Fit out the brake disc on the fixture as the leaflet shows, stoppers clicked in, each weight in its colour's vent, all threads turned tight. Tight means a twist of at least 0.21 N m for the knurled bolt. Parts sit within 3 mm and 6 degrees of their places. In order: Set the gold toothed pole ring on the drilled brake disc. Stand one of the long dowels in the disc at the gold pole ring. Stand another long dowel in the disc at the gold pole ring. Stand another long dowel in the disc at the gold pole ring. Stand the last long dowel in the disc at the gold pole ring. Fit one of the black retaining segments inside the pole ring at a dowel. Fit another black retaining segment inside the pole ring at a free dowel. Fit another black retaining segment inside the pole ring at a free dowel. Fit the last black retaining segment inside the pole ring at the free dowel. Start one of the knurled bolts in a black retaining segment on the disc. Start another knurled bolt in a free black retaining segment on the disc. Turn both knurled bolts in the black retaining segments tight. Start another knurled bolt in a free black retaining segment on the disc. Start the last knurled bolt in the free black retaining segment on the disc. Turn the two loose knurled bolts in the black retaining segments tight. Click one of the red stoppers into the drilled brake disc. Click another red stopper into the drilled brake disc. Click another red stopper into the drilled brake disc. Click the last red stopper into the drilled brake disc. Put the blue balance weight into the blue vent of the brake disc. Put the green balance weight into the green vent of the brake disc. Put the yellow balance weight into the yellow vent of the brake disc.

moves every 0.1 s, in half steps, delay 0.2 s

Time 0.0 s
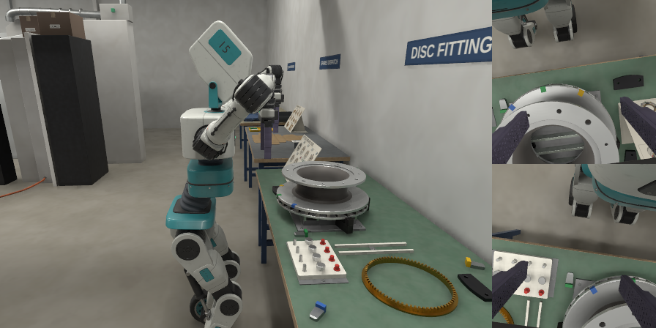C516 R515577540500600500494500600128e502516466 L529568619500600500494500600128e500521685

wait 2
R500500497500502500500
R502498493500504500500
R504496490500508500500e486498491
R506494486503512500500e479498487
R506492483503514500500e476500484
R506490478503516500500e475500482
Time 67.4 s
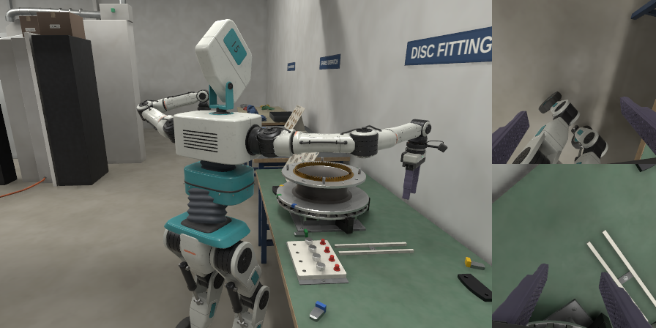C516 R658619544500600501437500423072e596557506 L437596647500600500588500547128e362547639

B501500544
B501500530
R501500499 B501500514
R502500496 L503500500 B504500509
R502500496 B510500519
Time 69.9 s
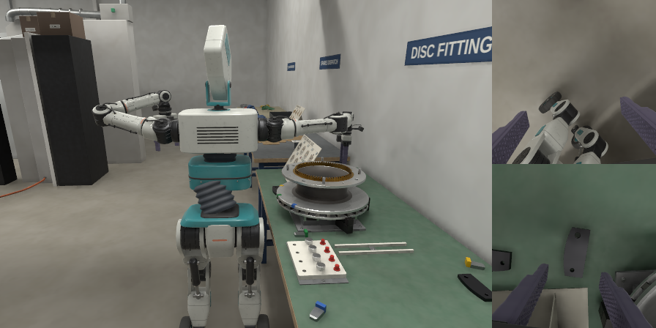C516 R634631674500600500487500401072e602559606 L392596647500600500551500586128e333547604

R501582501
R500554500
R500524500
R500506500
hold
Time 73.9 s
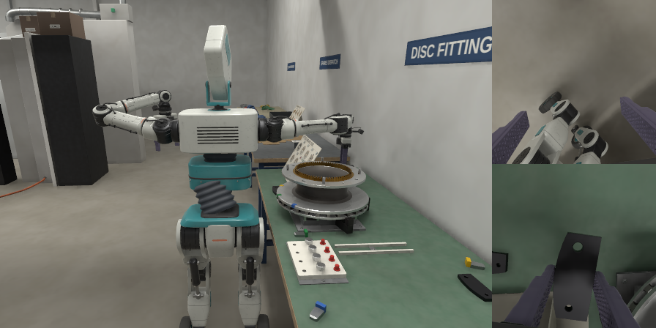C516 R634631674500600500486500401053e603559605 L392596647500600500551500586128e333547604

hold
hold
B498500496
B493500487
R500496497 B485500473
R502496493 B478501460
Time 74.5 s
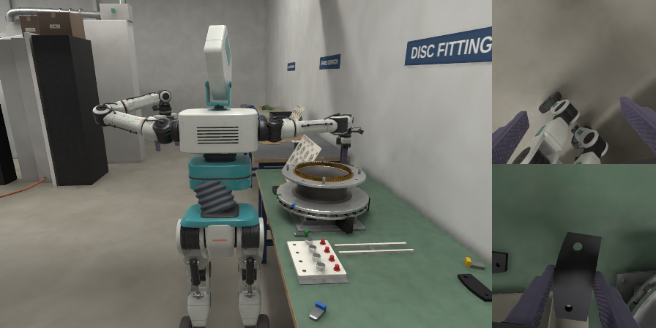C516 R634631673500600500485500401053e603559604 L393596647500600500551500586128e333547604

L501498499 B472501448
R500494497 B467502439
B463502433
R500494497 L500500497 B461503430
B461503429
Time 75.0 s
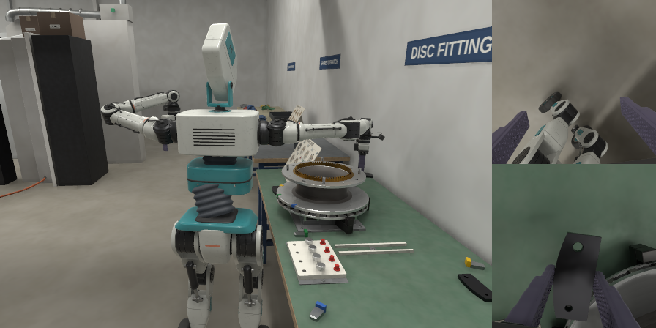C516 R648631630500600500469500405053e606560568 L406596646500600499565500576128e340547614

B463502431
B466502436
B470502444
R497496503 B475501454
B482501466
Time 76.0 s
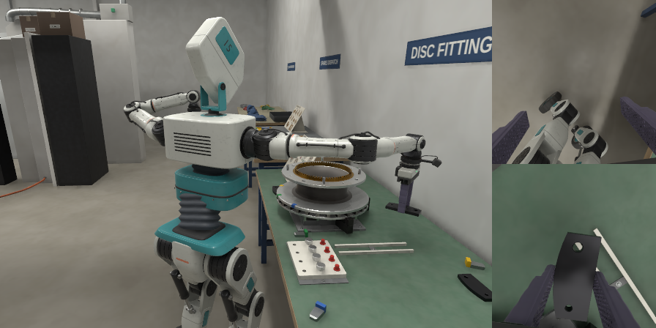C516 R651631528500600501436501424053e588560486 L432596633500600500589500546128e360547629

R499498493 B500499444
R500496494500502500500 B499500439
R500496500 L501500501 B499500442
B500500450
B500500464
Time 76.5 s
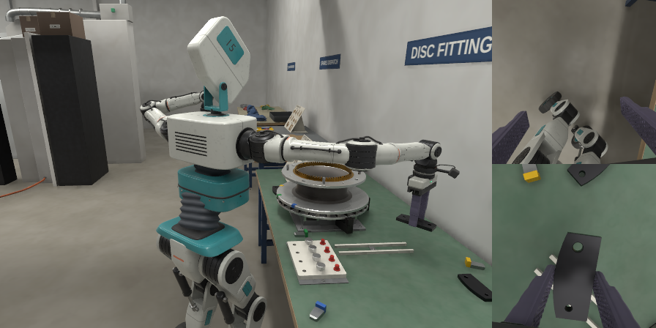C516 R648631495500600500423500436053e579560465 L450596636500600500595500531128e378547644

R500496503 L497500500 B500500481
R500494506
R500494506
hold
hold
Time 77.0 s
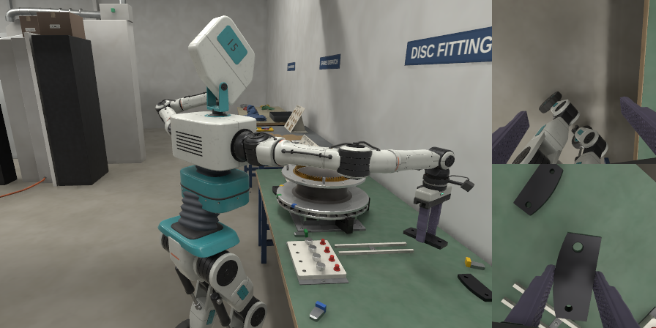C516 R642631474500600500416500445053e571560452 L462596636500600500598500519128e391547652

R500498500500498500500
R500514503500484500500
R498534504500468500500
R500554503500450500500
R501570507500436500500
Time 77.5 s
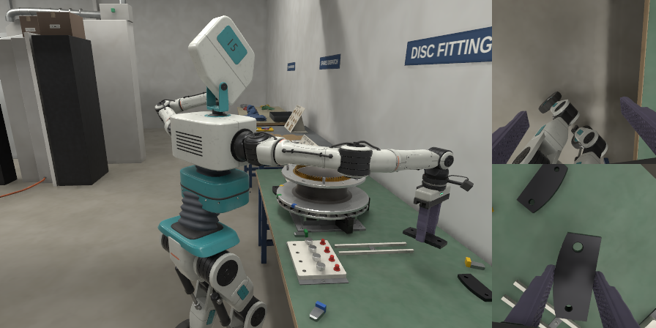C516 R643634475500600500421500438053e571560452 L462596637500600500598500520128e391547652

R501578507500430500500
R501576507500432500500
R501570504500450500500
R500560503499470499500
R500546500499486499500
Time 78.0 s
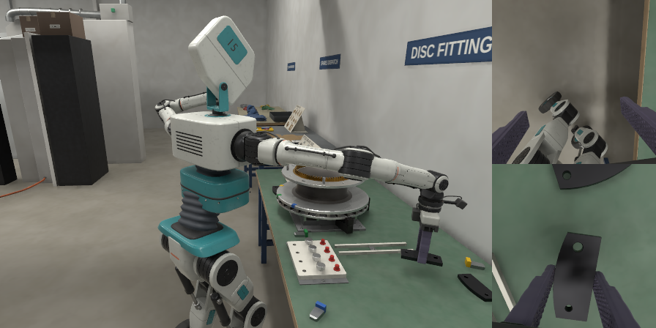C516 R643655477499600500470500405053e575565458 L462596636500600500598500520128e391547652

R500534500
R500522500
R500514500
hold
hold
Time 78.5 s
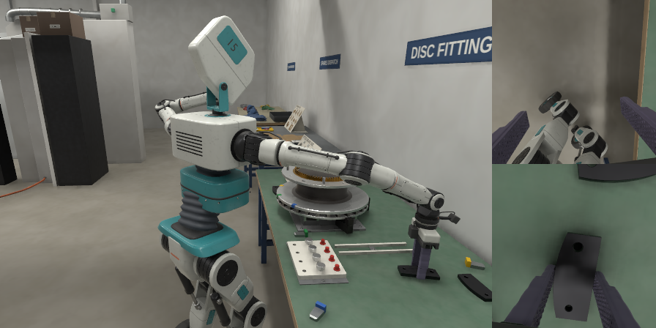C516 R643667477500600499479499402053e576568462 L462596636500600500598500520128e391547652

R499500499500500500500
hold
R499502499500500500518
hold
hold
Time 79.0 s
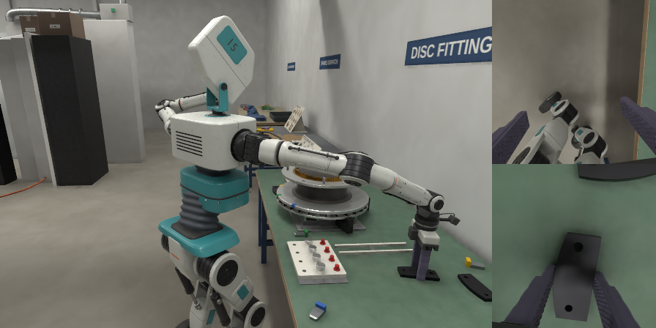C516 R643667477500600500479500402053e576569461 L462596637500600500598500520128e391547652

R500502500
hold
hold
R500496500
R500476500
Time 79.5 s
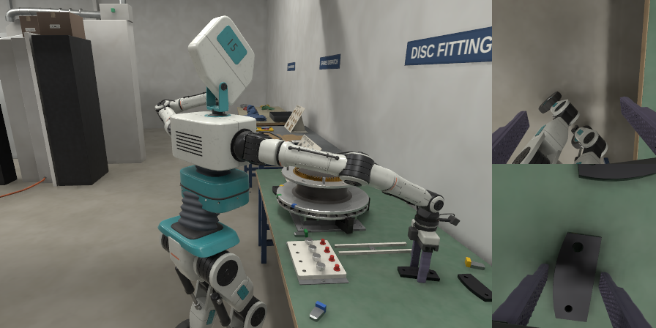C516 R643668477500600500479500402071e576569462 L462596636500600500598500520128e391547652

R500456500500502500500
R500450500500514500500
R499454499500528500540
R499472499500546500540
R500490497500564500540
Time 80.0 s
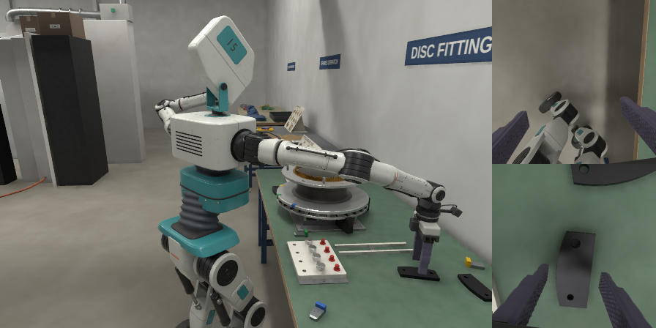C516 R643657477500600500469500405071e574565457 L462596637500600500598500520128e391547652

R500500500501570501540e503494503
R500502500500572500540
R500500500500572500533
R499500499500572500500
R500500497500572500500
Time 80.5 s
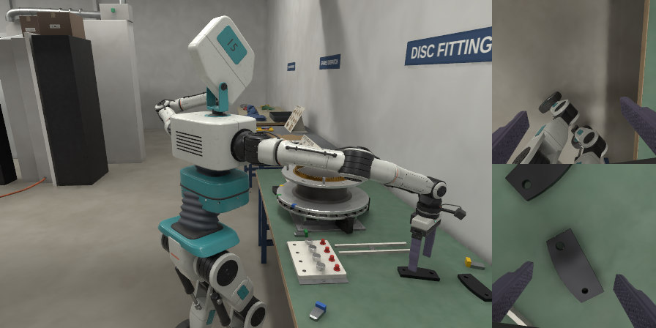C516 R643656476501600500421500439123e574564457 L462596637500600500598500520128e391547652

R499500499500570500500
R499500499500566500500
R500500500500560500500
R500500500500544500500
R500500500499528501500
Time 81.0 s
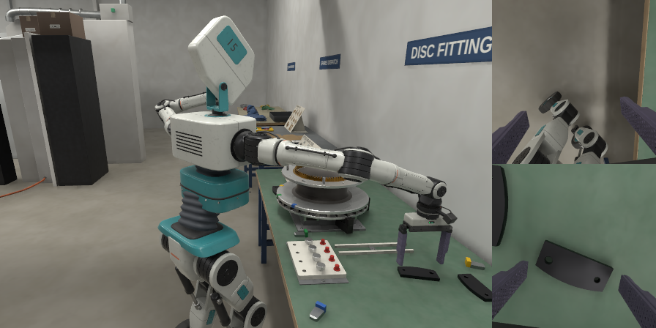C516 R643656476501600500400501507128e574564457 L462596636500600500598500520128e391547652

R499500499499516501500
R500500500
hold
hold
hold
hold
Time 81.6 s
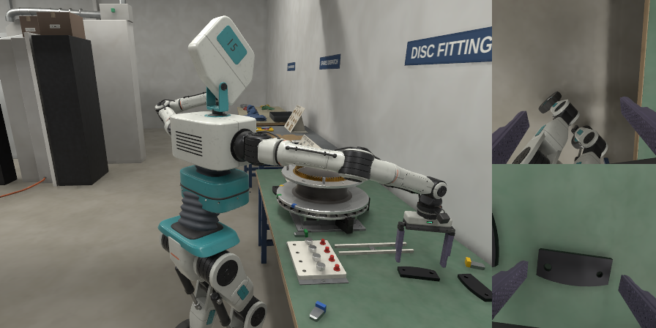C516 R643656476500600499402500521128e574564457 L462596637500600500598500520128e391547652

hold
R503500500
hold
R500500500
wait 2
R500516500
R499532501
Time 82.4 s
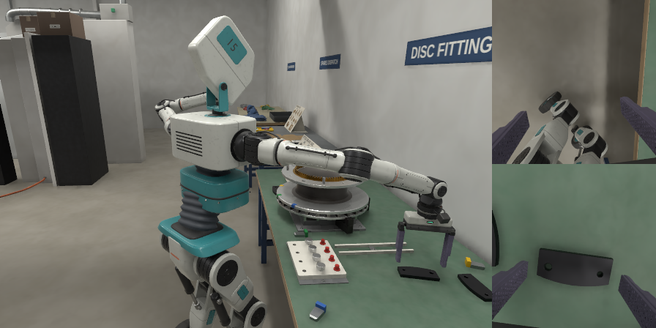C516 R643656476500600499402500521128e574564457 L462596636500600500598500520128e391547652

R497538500
R500536500501498499500
R500532500
R500526500500500500500e507506513
R500514500e504498510
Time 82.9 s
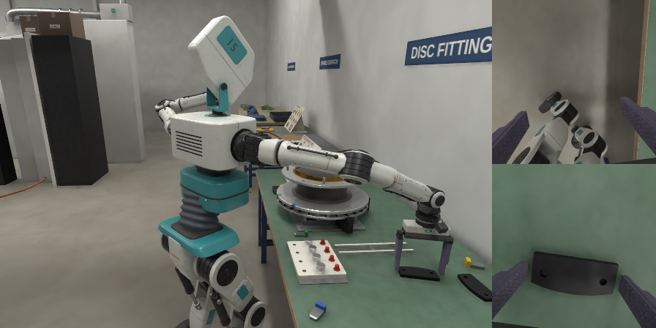C516 R643666476500600500402500520128e576567460 L462596636500600500598500520128e391547652

hold
R500500500
R499502499500500500472
hold
R500500500
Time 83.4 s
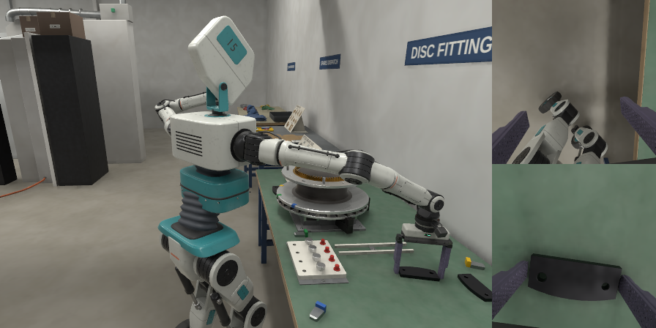C516 R643667476500600500402500520128e577567461 L462596637500600500598500520128e391547652

hold
hold
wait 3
R500476503500498500500
R498452507500492500500
R494430525500470500500
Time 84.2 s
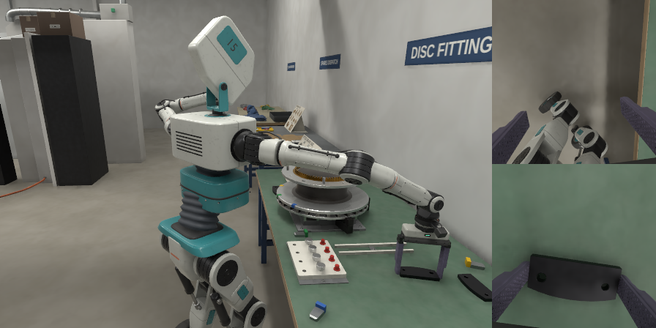C516 R643667476500600500402500520120e576567460 L462596636500600500598500520128e391547652

R488416545501448501500
R483412558501434501500
R479416559500430500500
R477418557500430500500
R476420556501428501500
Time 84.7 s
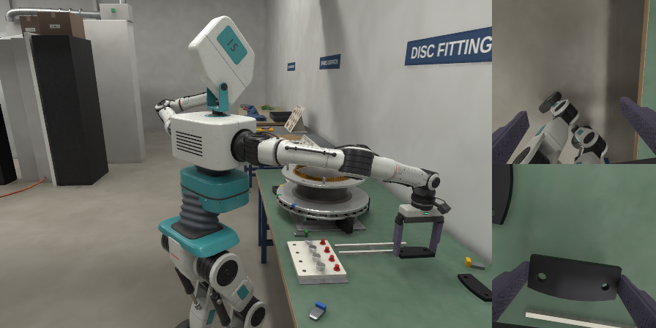C516 R640649484500600500401500484120e574562456 L462596636500600500598500520128e391547652

R473424556501428501500
R470426556501430501500
R468428556501430501500
R466432554500430500500
R462434556500430500500e503482509
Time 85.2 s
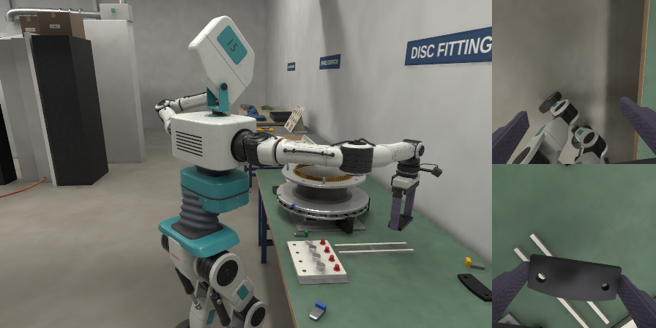C516 R632626501500600500440500420120e573558455 L462596636500600500598500520128e391547652

R459436556501430501500e504480510
R455438557501428501500e507480516
R450442561501428501500e509478521
R449446562500430500500
R448450564500430500500
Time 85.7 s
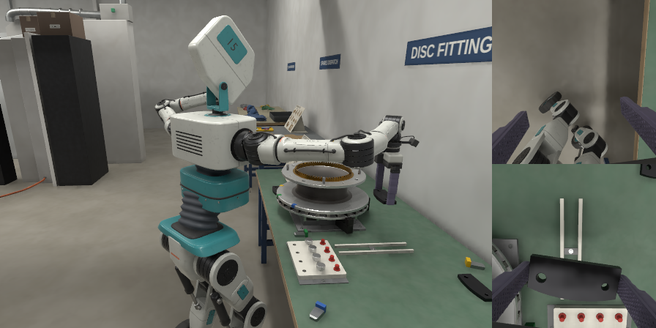C516 R620609517500600500506500400120e575553459 L462596636500600500598500520128e391547652

R446458562501430501500
R446466562501430501500
R446478560500430500500
R448488558500430500500
R449500557500428503500e509486533
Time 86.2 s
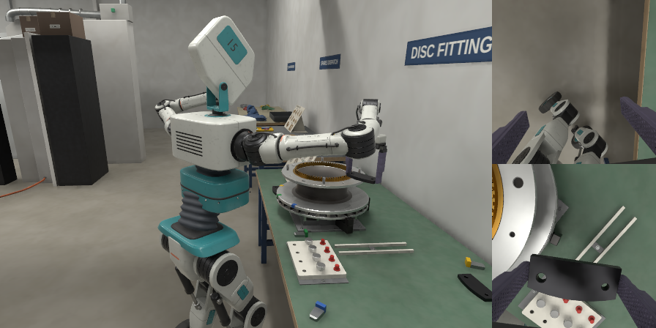C516 R607599533500600500563500423120e578549466 L462596637500600500598500520128e391547652

R453510553501430501500e509490533
R458518546500436500500e508494528
R464524537500442500500
R472520526501454501500
R483514517501470501500
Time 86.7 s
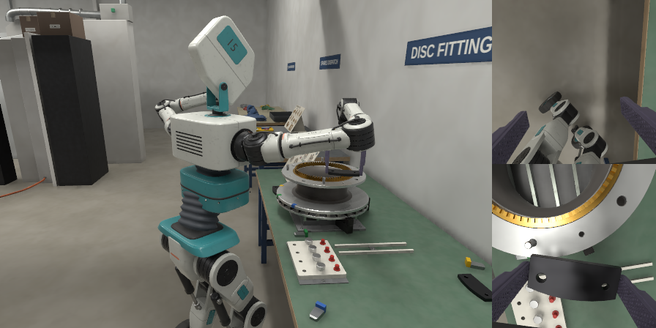C516 R594600548500600500598500480120e580546475 L462596637500600500598500520128e391547652

R491506508500486500500
R497498503
hold
hold
hold
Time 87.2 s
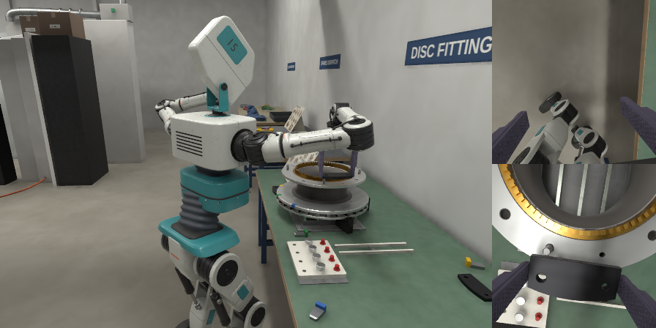C516 R589604552500600500600500505120e581547478 L462596637500600500598500520128e391547652

R500496517
R498498532
R496502537500498500500
R498504532
R500506517
R498508504
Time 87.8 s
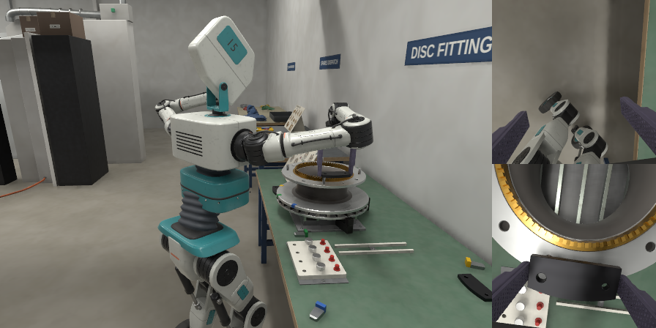C516 R589605559500600500600500506120e583546485 L462596637500600500598500520128e391547652

R499510499
R500512500
R500516500
R500520500
R499520499
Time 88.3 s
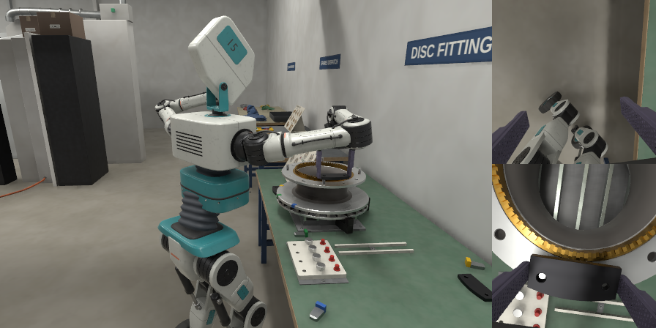C516 R589608560500600500600500506120e583547485 L462596636500600500598500520128e391547652

R499516499
R500508500
R500500500
hold
hold
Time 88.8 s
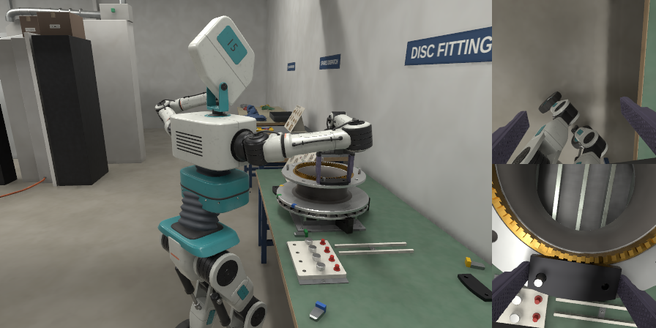C516 R589614560500600500600500506120e583549485 L462596637500600500598500520128e391547652

R500500500500500500510
hold
hold
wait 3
R499488499
R500464500
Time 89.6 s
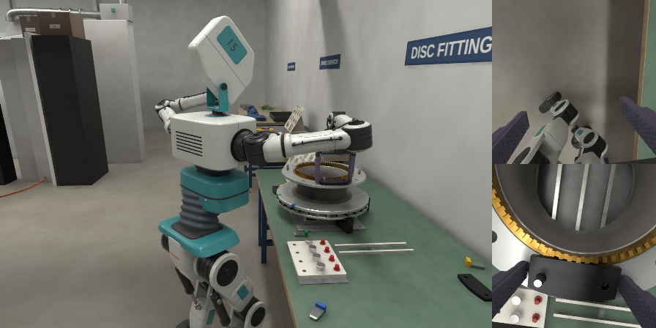C516 R589614560500600500600500506128e583549485 L462596637500600500598500520128e391547652

R510440496500502500500
R529424487500506500500e493470493
R547426469506516500500
R564446445513530499500
R574476430517540498500
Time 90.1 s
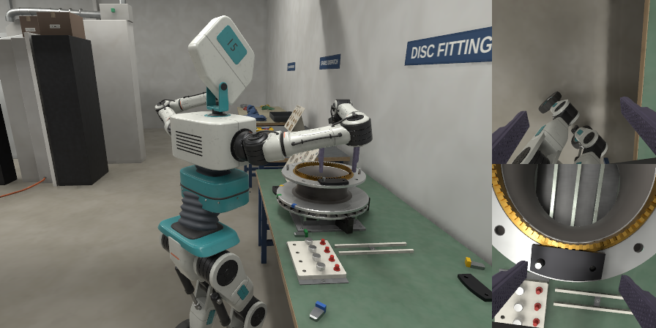C516 R595598557500600502600500499128e582544482 L462596637500600500598500520128e391547652

R578506423517542498500
R580528424516540496500
R581542428514536495500
R579550433511530495500
R581554434509528495500
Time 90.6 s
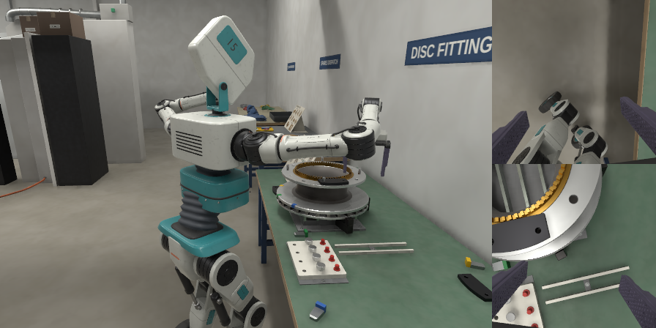C516 R617600536506598517593501462128e576552461 L462596636500600500598500520128e391547652

R581556437509526495500
R581558437509524492500
R579558435509524492500
R577558435509526492500
R575560434509526492500
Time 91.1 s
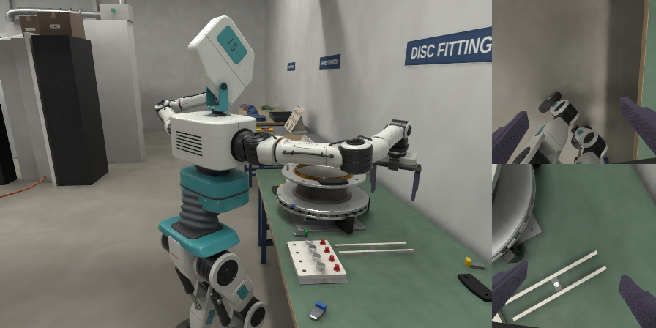C516 R639616518516596523580501441128e572558453 L462596636500600500598500520128e391547652

R575562431507528490500
R571562427509530489500
R567560425509530489500
R566558421507534487500
R563558418507536485500
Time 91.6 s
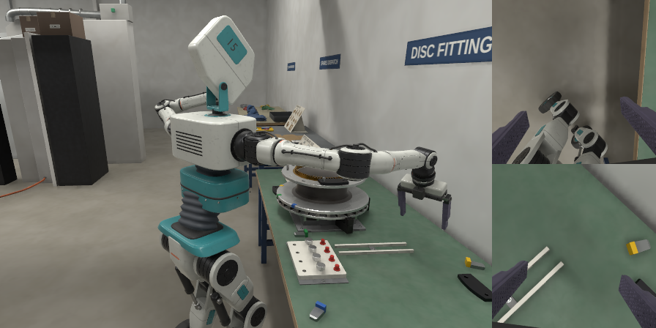C516 R658631500529593525563501423128e571561451 L462596637500600500598500520128e391547652

R556556414508538482500
R550554408508542482500e499506499 Le500502500
R543550406506544483500
R539544410505542482500
R527538421503536483500
